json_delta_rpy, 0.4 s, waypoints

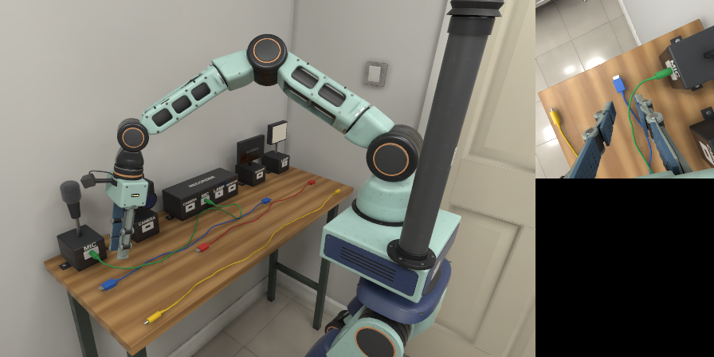R 510 414 97, 3 24 -97, 99 -14 -1, 35. Base. Camera -203 752 622, 56 -72 -42, -77 -63 4

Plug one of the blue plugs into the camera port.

{"arm": {"position": {"x": -2.9, "y": 34.6, "z": -24.6}, "rotation": {"roll": 0.3, "pitch": -0.2, "yaw": 7.5}}}
